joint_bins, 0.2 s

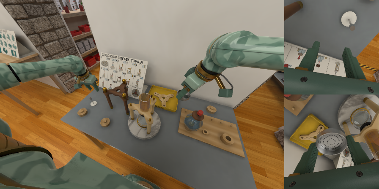R joints 118 25 -103 101 125 -80 39, 490 -31 1053, 14 22 -96, -85 52 0, 56. L joints 94 80 -99 94 107 -81 48, 466 513 911, 17 4 -98, -17 99 1, 45. Torso joints 312. Base. Head 22 46. Camera 151 31 1349, 64 26 -72, 37 -93 0

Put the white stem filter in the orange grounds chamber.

128 128 128 128 128 128 128 103 116 139 124 125 119 151 116 105 128 128 128 128 128 128
